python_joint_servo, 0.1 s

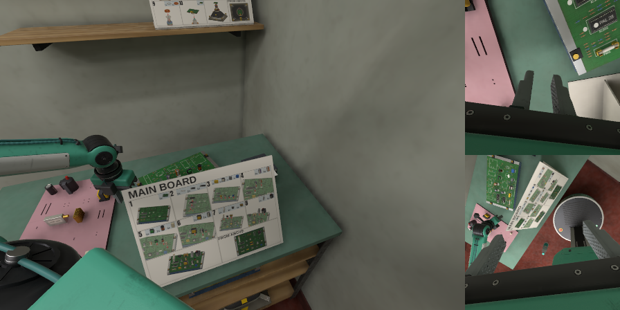R joints 146 5 -95 61 -38 103 -111, 459 76 1499, 8 18 -98, -4 -98 -19, 110. L joints 52 103 -76 121 85 -66 44, 343 552 889, 0 0 -100, 41 -91 0, 25. Torso joints 642. Base. Camera 129 42 1442, 68 35 -65, 45 -89 0
right.servo_j([2.550, 0.079, -1.650, 1.061, -0.666, 1.804, -1.943])
right.gripper.move(0.110)
left.servo_j([0.910, 1.801, -1.324, 2.108, 1.478, -1.154, 0.767])
left.gripper.move(0.025)
torso.move(0.642)
base.move(0.000, 0.000, 0.000)

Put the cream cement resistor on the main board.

right.servo_j([2.550, 0.080, -1.650, 1.064, -0.667, 1.802, -1.942])
left.servo_j([0.895, 1.966, -1.431, 2.217, 1.463, -1.030, 0.868])
torso.move(0.643)
